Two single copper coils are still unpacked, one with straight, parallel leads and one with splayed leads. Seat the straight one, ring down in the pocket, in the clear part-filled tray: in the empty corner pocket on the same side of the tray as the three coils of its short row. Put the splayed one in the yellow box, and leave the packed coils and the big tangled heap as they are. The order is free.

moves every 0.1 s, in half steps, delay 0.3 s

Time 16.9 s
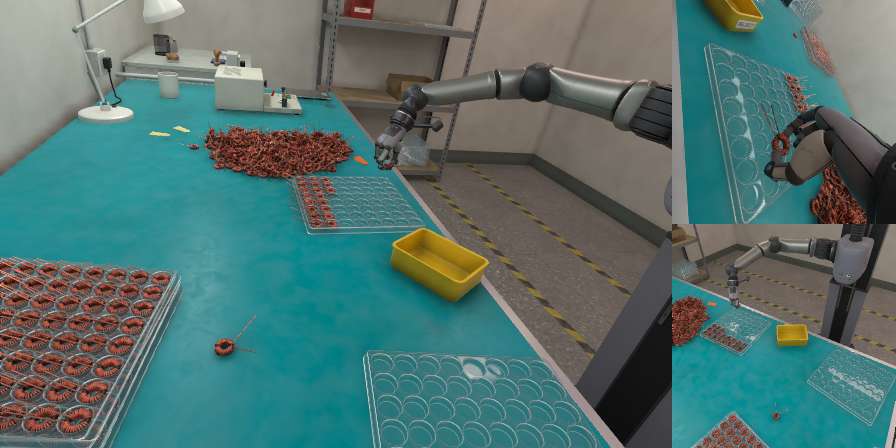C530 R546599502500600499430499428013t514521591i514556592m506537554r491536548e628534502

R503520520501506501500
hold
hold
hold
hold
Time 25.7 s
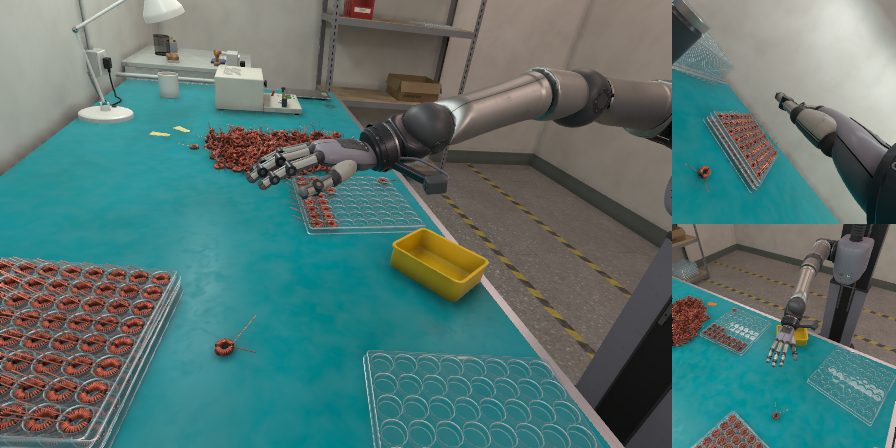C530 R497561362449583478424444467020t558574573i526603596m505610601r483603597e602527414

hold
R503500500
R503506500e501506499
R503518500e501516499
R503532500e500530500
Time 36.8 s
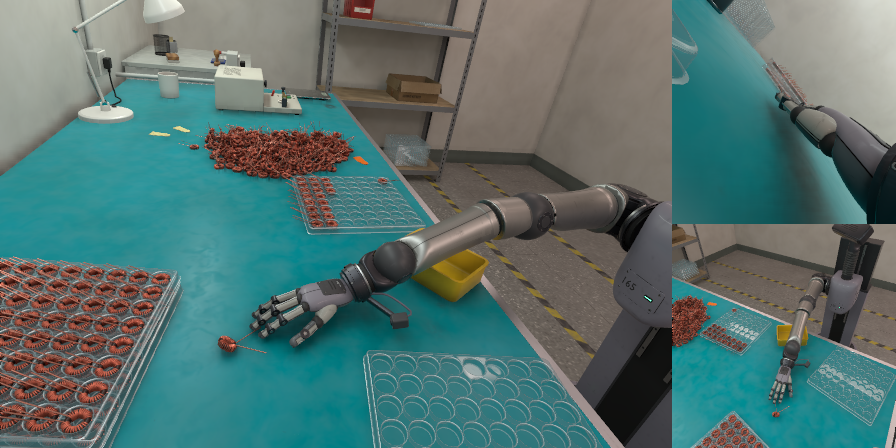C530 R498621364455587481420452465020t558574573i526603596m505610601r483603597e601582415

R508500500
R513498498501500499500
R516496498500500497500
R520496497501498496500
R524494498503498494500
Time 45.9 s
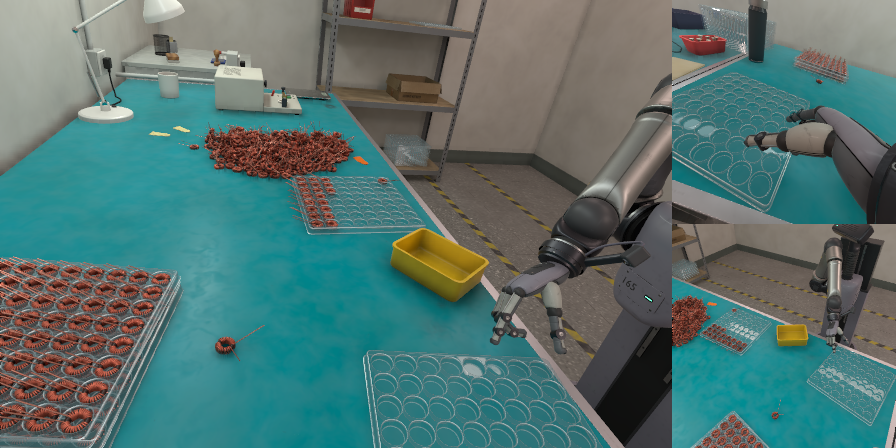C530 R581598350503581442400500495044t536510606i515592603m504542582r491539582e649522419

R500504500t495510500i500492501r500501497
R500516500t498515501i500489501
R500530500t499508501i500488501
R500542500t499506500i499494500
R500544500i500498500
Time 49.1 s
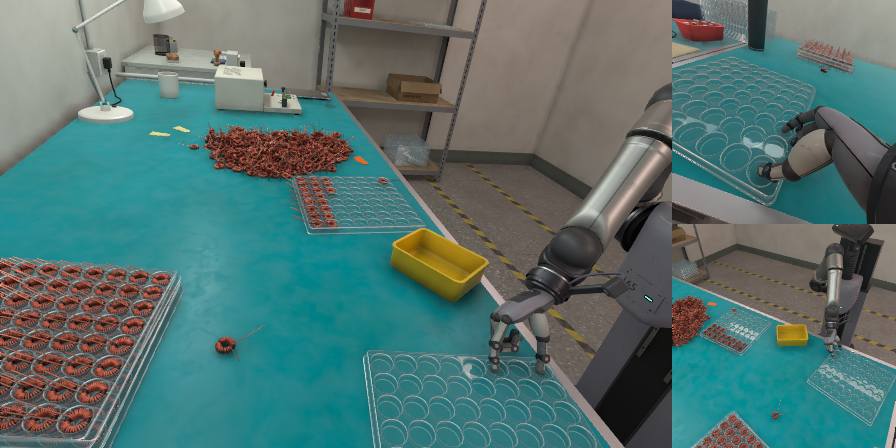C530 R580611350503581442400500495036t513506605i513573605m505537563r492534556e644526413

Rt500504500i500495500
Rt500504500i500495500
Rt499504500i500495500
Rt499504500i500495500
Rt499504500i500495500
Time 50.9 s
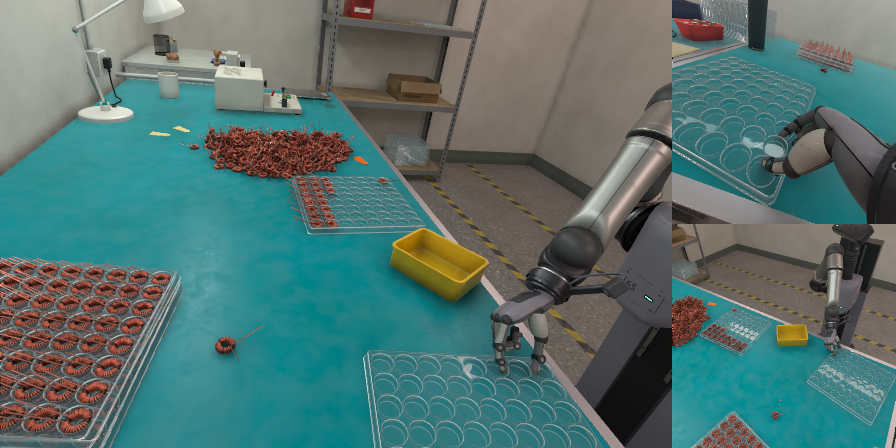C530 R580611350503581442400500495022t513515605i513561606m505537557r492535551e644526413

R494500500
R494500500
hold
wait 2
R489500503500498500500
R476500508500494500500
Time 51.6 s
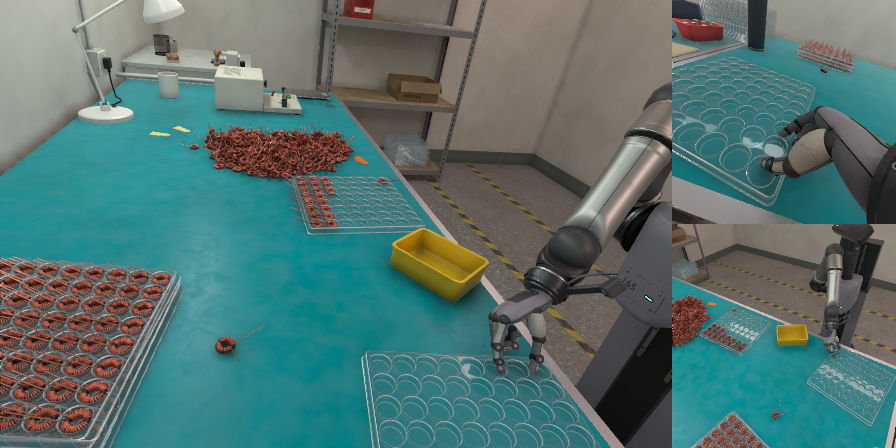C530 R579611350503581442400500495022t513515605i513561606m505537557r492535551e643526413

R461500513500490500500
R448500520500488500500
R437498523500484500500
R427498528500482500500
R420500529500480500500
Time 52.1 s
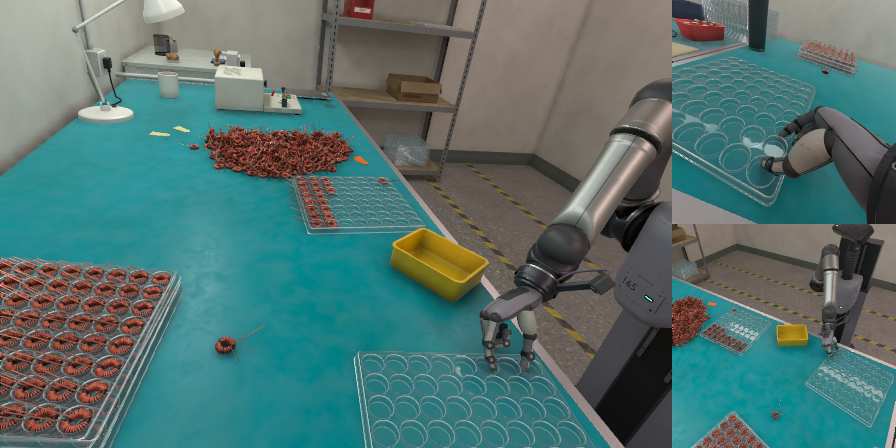C530 R575611351505581442400500491022t513515605i513560606m505537557r492535551e636527417

R416500528500480500500
R415500527500480500500
R413500525499484501500
R413500523499486501500
R414500521499490501500
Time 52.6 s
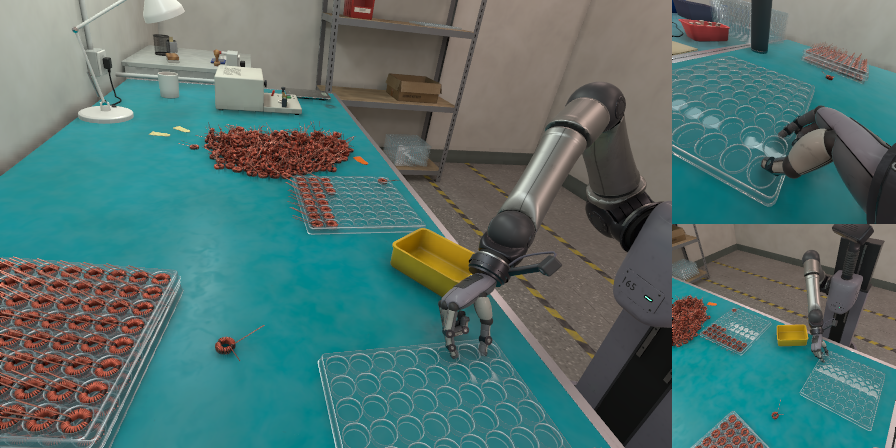C530 R562611356513581443402500479022t513515605i513561606m505537557r492535551e622533431

R420500515500492500500
R428500512500492500500
R441500508
R453500506500496500500
R470500502
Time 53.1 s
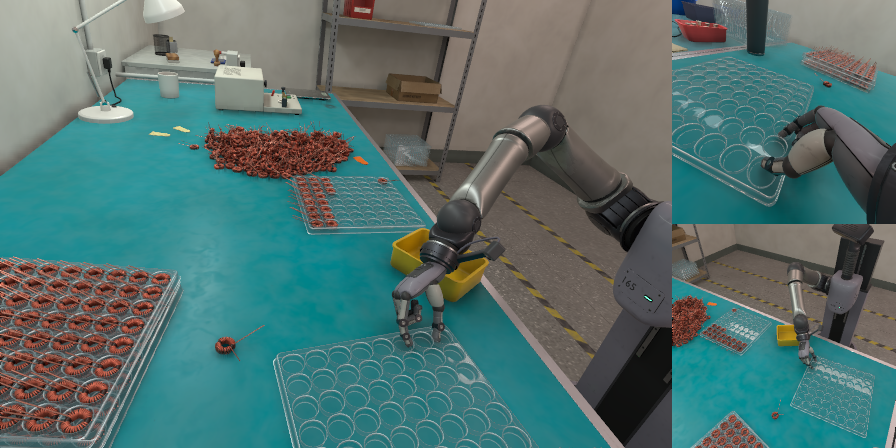C530 R544611360518581444405500470022t513515605i513561606m505537557r492535551e606550444

hold
hold
hold
Rt500506499
Rt500507499i500495499m500500499
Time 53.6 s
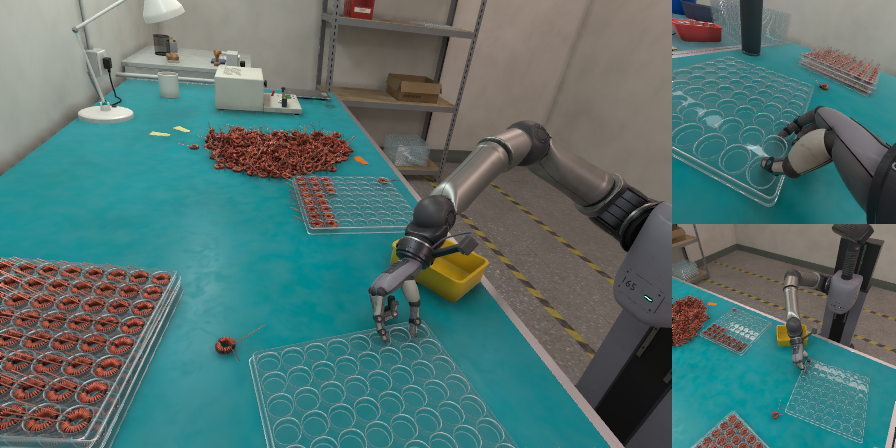C530 R537611361519581444405501468022t513514605i513560606m505537557r492535551e603556444

R499500499t501509499i501494499m500500498r500500499
R490500496i501493498r500501498
R480500495t501510498m500500498
R467500494t500509498m500500498r500501498
R462500491t500506499i500496499
R457498490t500504500i500497500m500500501r500499500
R459498489r500499502
R461498488m500500502
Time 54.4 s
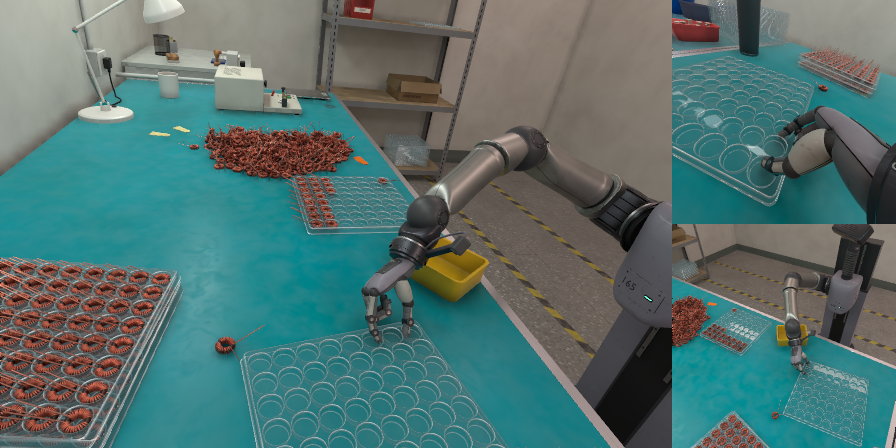C530 R533611361519581445405500468021t513515604i513560605m505537554r492536548e601559441

R470500488m500500502
R476500491
R484500493
R489500500
R493500504501502501500
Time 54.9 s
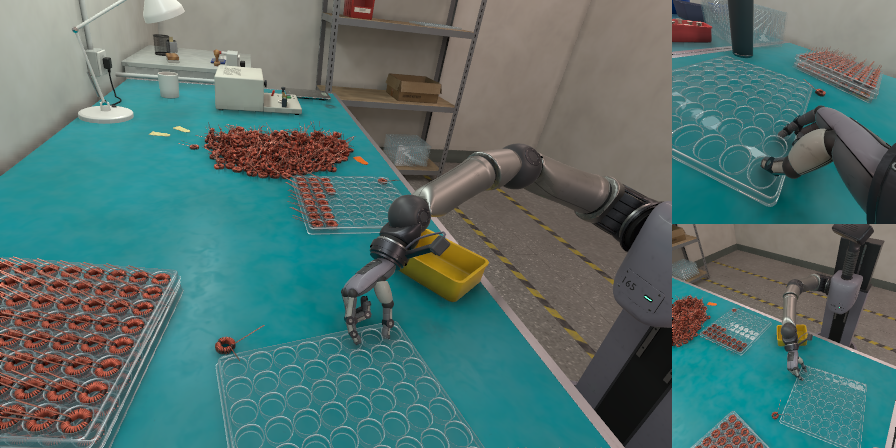C530 R526611359519581444405501468022t513514605i513560605m505537556r492535550e599565436

R492500512501504501500t501507499r500500501
R492500517500506500500t501506499
R491500522500508500500t500506499
R491498522500512500500t500506499i500495499m500500499r500500499
R493498513500514500500t500507499i500494499
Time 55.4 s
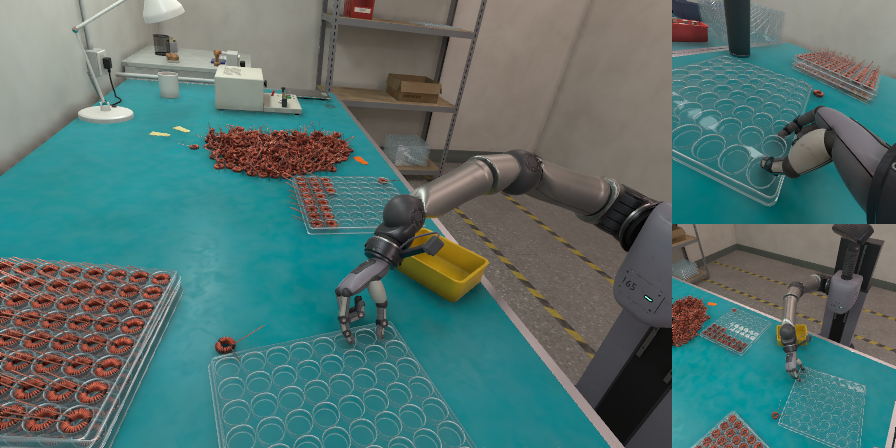C530 R524611360518581445405500469021t514515605i513561606m505537557r492535550e599568434

R494498503500516500500t501508499i500493499m500500498r500500498
R497500494500516500500t501509499i500492498
R498500490501518501500m500500498r500501498
R501500487501518501500t502509499m500501498
R500500486500518500500
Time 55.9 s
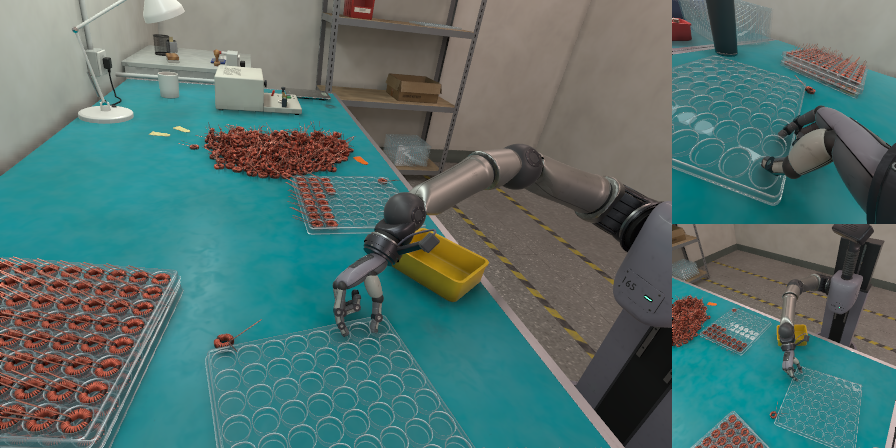C530 R522611362514581443403501478021t512515604i513560606m505537555r492535549e599565435

R501500484500518500500
R499500483500518500500
R499500483499518501500
R498502484500518503500t505509499r500500499
R497502486500518503500
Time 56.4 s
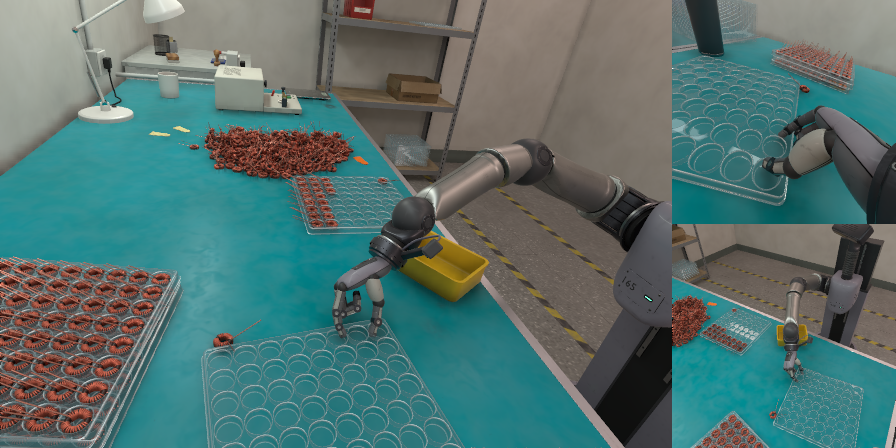C530 R521611360507581442401501489022t511515604i513561605m505538553r492536547e601561431

R497502486501518501500
R498500484500518500500
R498500484500518500500
R497500486500516500500e510496471
R497500489500514500500e509498476
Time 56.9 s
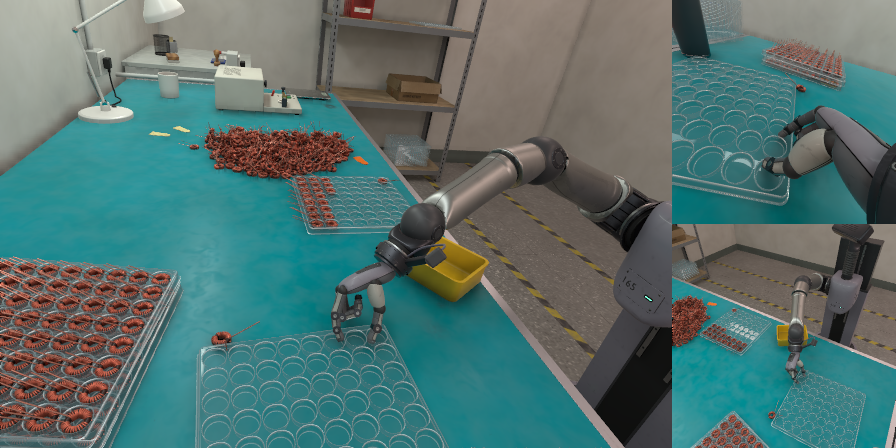C530 R521611358500581442400500500022t512515604i513561605m505538553r492536547e604558425

Re507500484
hold
hold
hold
R503500500500506500500
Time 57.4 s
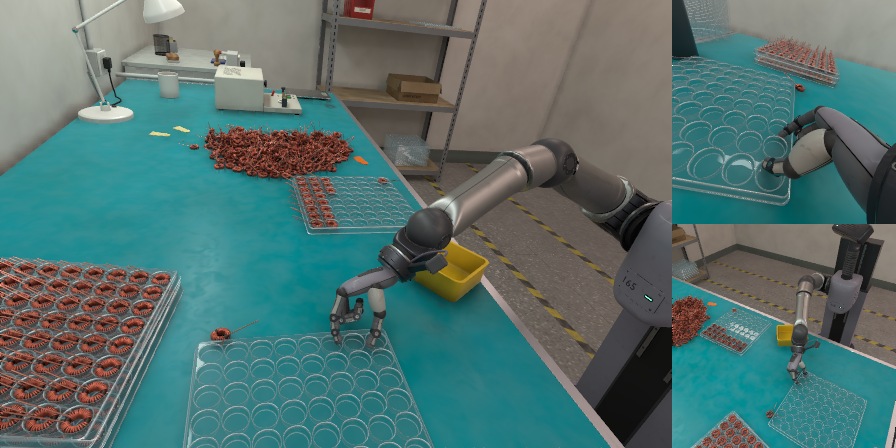C530 R520611356496581442400501508022t512515604i513561605m505538553r492536547e605557422

R503500500500510500500
R504500501501514501500
R506500503501518501500
R507500504500520500500t505509499
R507500504500520500500
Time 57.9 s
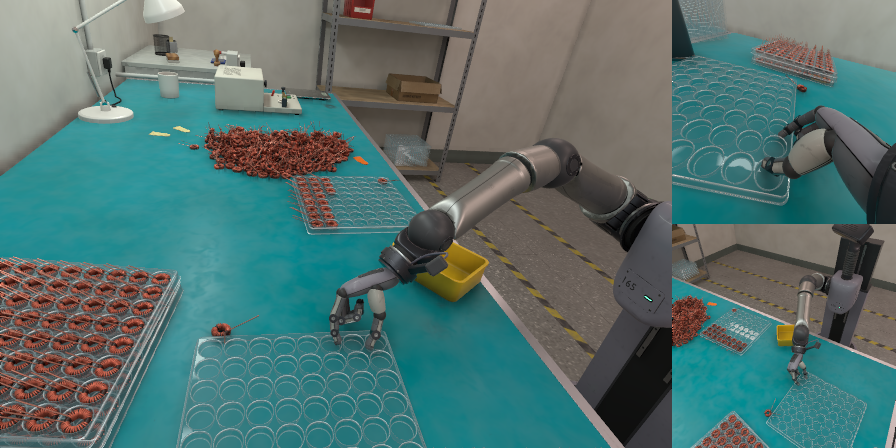C530 R520611356494581442401501511022t512515604i513561605m505538553r492536547e606557420

R506500505500520500500
R506500505500520500500
R506500505500520500500
R506500505500520500500
R504500504500520500500
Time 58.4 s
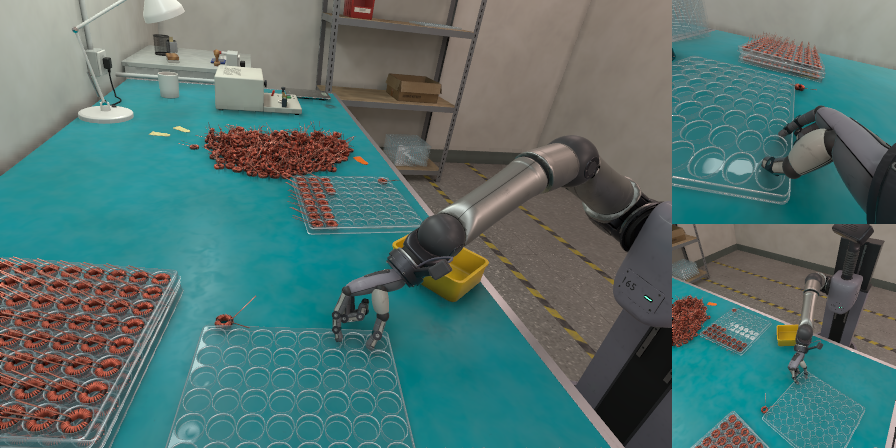C530 R521611357487581443403500523022t512515604i513561605m505538553r492536547e610554415

R506500503500518500500
hold
hold
hold
hold
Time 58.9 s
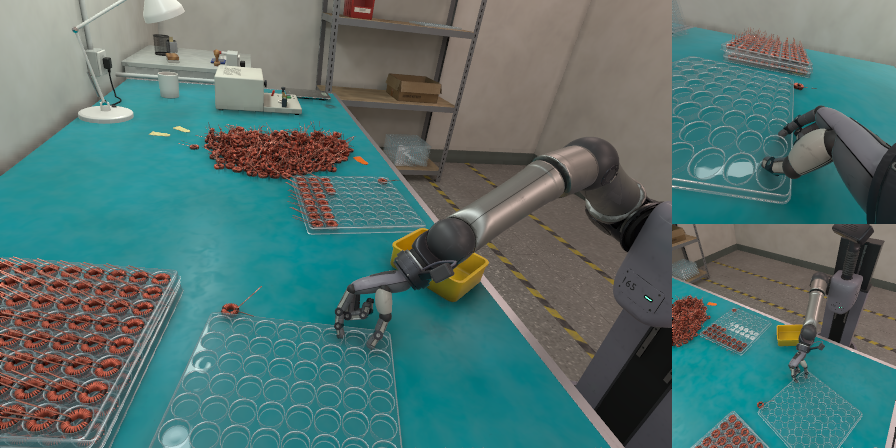C530 R521611358480581445406500535022t512515604i513562605m505538553r492536547e615552408

hold
Re496500504
Re491500513
Re485500522
Re482502527
Re480502530
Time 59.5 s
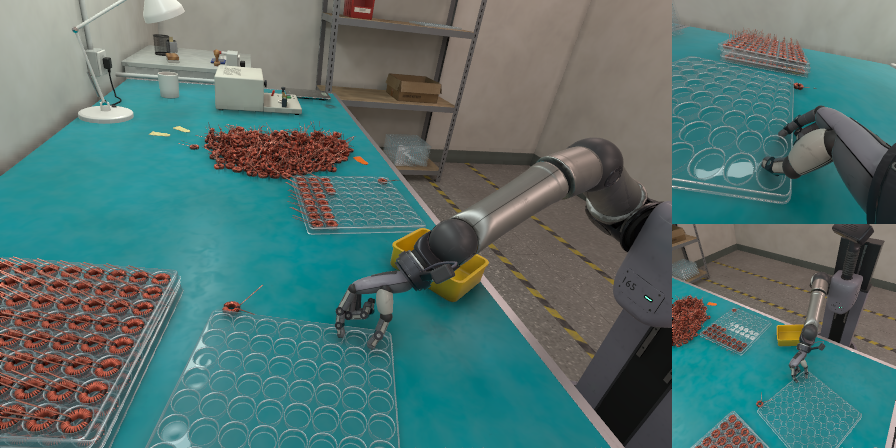C530 R521611358479581445407500536022t512515604i513562605m505538553r492536547e615552409

Re478504535
Re476508538
Re474512539
Re476514538
R500500500500504500500
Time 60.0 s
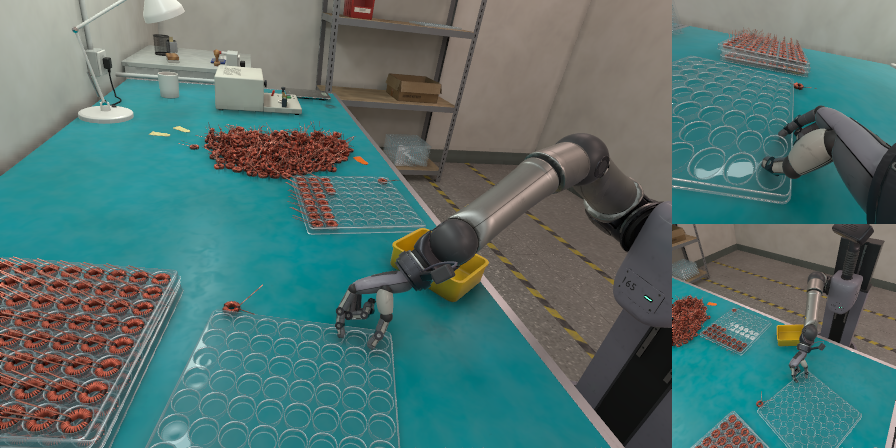C530 R521611358479581445407500536022t512515604i513562605m505538553r492536547e611552415

R500500500500506500500
R500500500500510500500
R500500500500512500500
R500500500500514500500
R502500504501514501500
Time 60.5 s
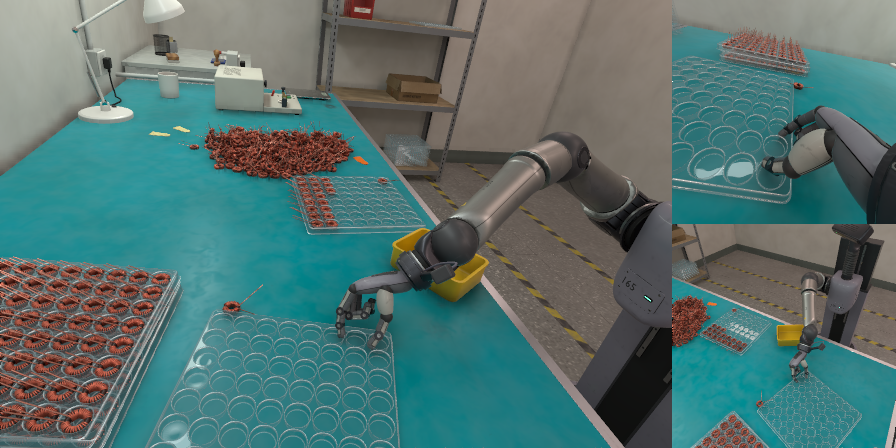C530 R521611358479581445407500537022t512515604i513562605m505538553r492536547e608554420

R505500513501512501500e507490496
R508500524500510500500
R511500535500508500500
R513500539
R513498542500506500500
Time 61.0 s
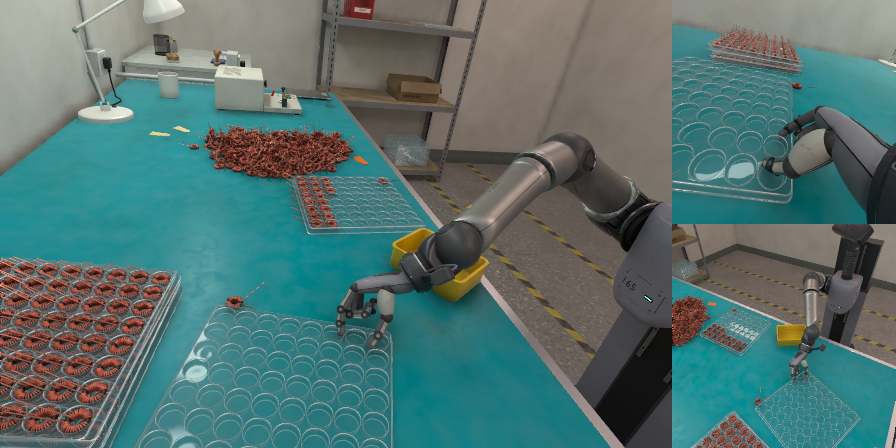C530 R521611359475581447410500543022t513515604i513562605m505538553r492536547e609553418

R510498542
R508498541500506500500
R507498539
R507498534500504500500
R507498528500504500500
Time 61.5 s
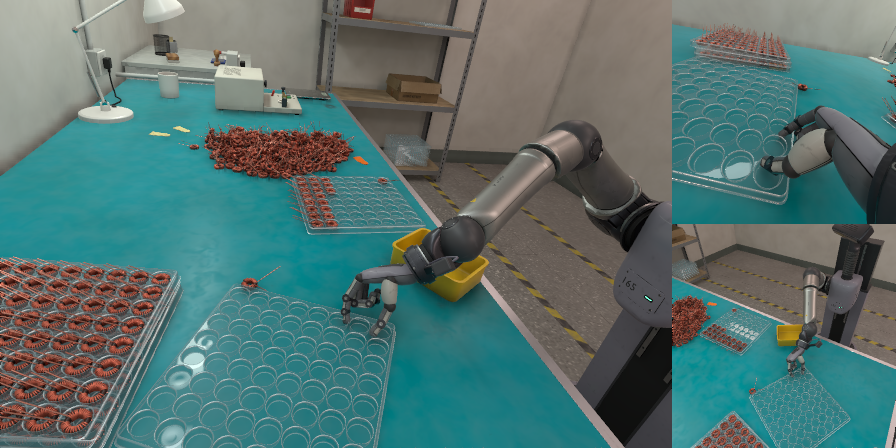C530 R523611366473581448412500547022t514515605i513561605m505538553r492536547e612547420

R505498518
hold
hold
hold
hold
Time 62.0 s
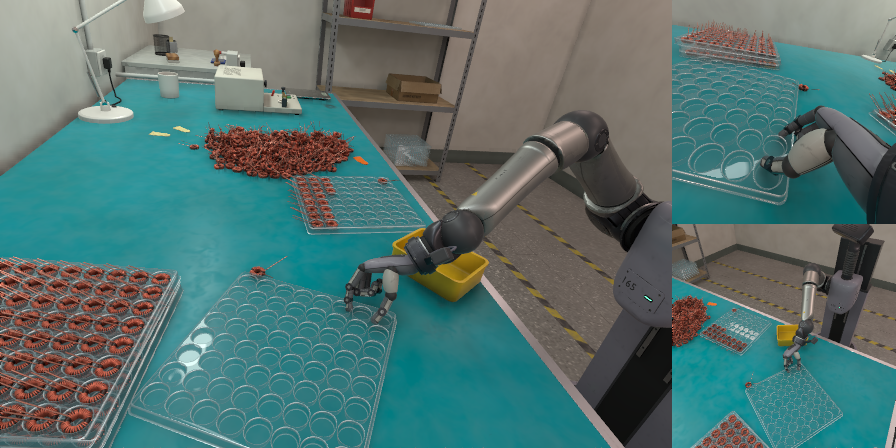C530 R525611372471581449413500549022t514515605i513561605m505538553r492536547e614544422

R504500507
R506500514
R509498525t502509499e505486515
R512498534
R514498541
R514498543
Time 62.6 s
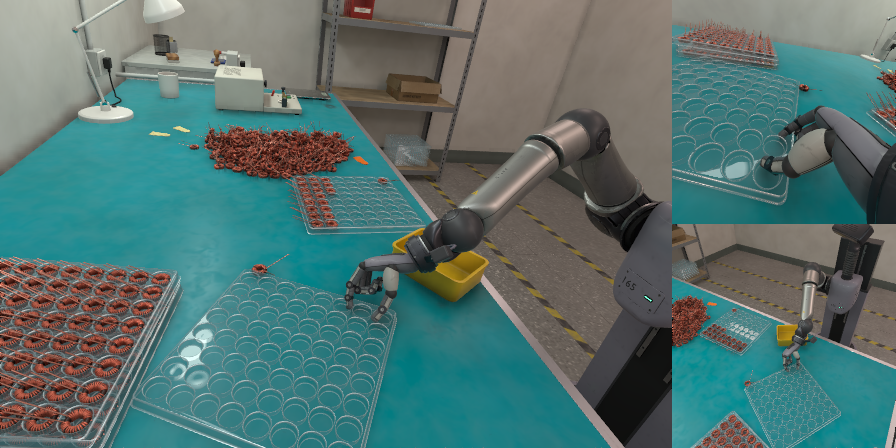C530 R525611374471581449413500549022t514515605i513561605m505538553r492536547e615542422

R514498543
R513500542
R512500536t501509499
R511500529
hold
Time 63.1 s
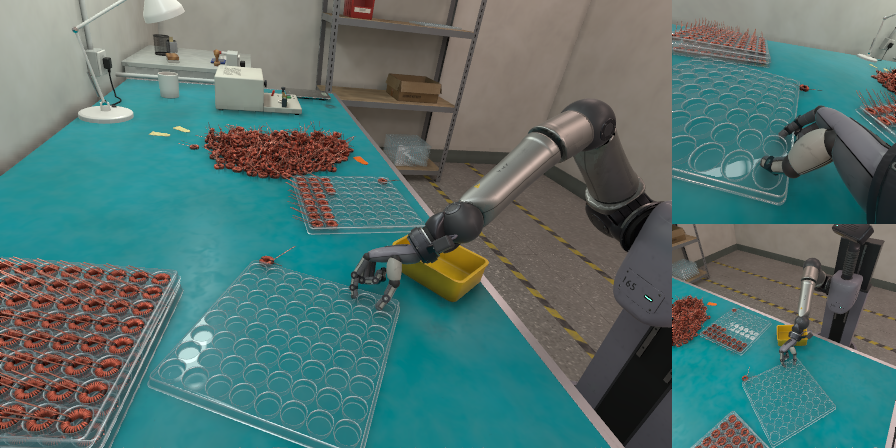C530 R527611381471581449413500549022t514515605i512561605m505538553r492536547e617539425

R505500510
hold
hold
hold
R501498499
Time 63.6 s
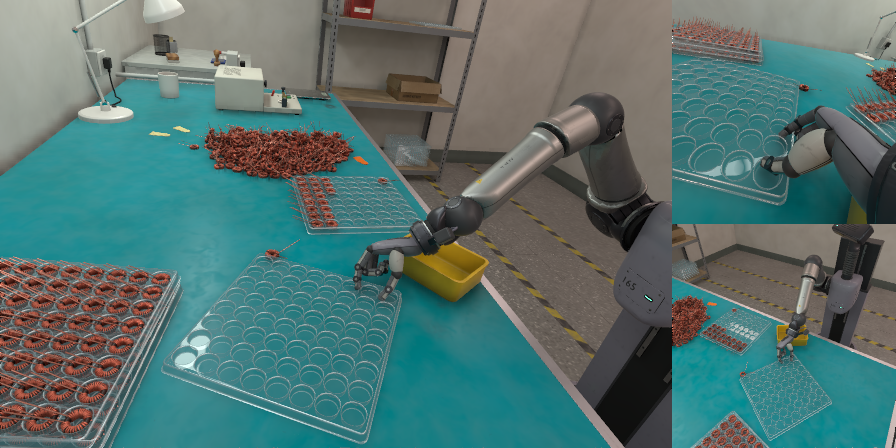C530 R529611386471581449413500549022t514515605i512561605m505538553r492536547e619536425

R501498496500496500500
R503498491500494500500
R502498489500490500500
R504498484500488500500
R504498481500486500500t500506499i501494500r500500501
R506498479500484500500t499504499i501496500m500499501r500499502
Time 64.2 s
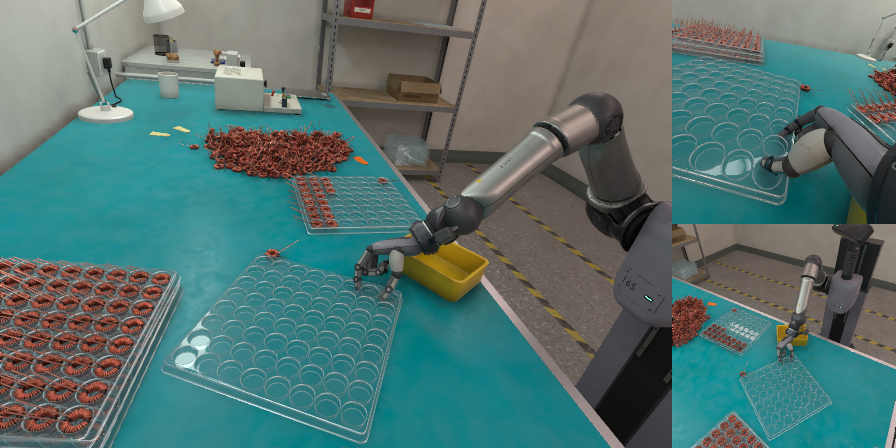C530 R529611386472581449412500547022t514515605i512561605m505538553r492536547e619536425

R509500476500484500500m500499502r500499503
R517500467500482500500m500499503
R526500458500482500500
R535500451500482500500e507496493
R541500448500482500500e512494487
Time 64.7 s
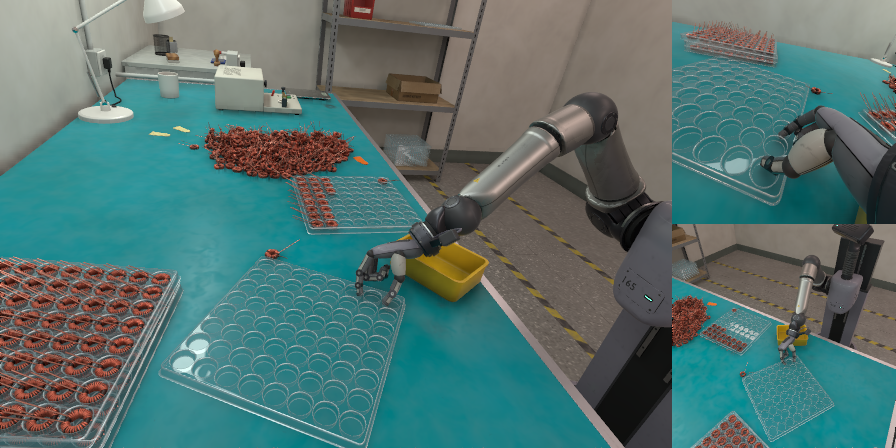C530 R530611382477581446408500539022t514515604i512561606m505537555r492535549e618537427

R547500453500482500500e514492491
R551500455499484499500e513490498
R558500459499488499500e508488515
R564500458500492500500e504488525
R567500461500494500500e505488524
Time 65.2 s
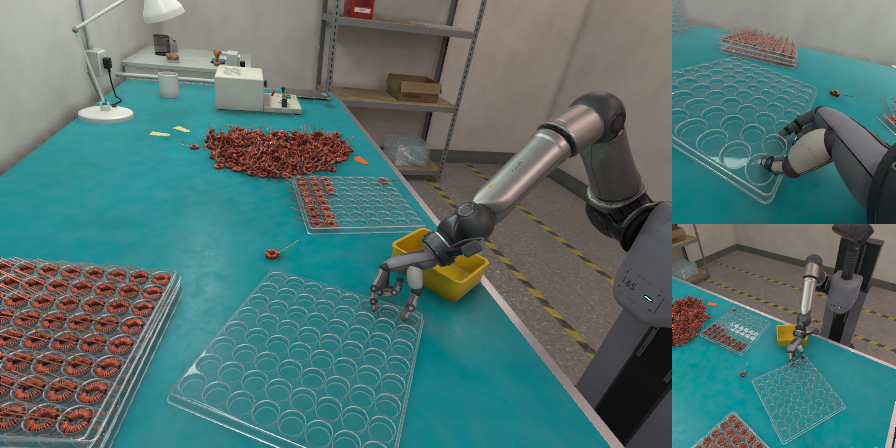C530 R537611373484581444404500527021t514516604i513561606m505537556r492535550e620536425

R570500461t498503499m500500501r500500501e509488517
R570500464500496500500t498504499i501494499e508490515
R571500465500496500500t498505500i501493499e503492517
R571500465t499504500i501494499m500500499e505492513
R571500465500496500500t498503500i500495499e502496513
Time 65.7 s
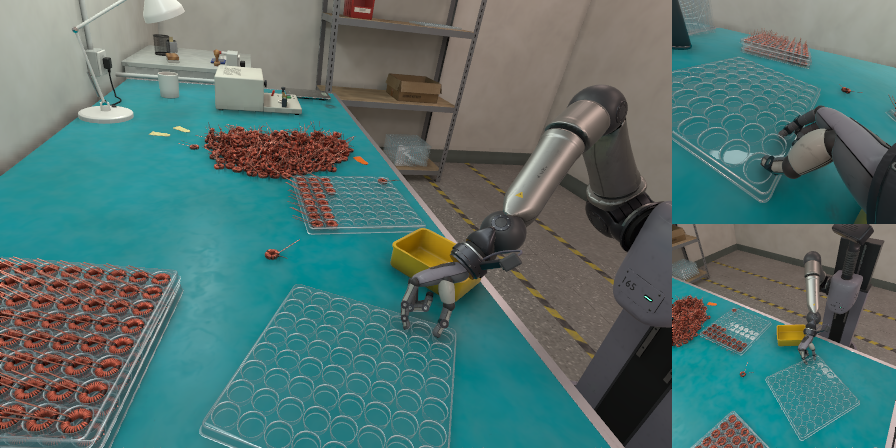C530 R550611364487581443403500522021t514516604i513562606m505537557r492535550e622533429

R572500464m500501500e500498511
R571498465500496500500t499504499i501494499e503498506
R568500465t499505499i501493499r500500499
R565500465500496500500t499506499i501492499m500500499
R560500468t499507499m500500498r500500498e505496491
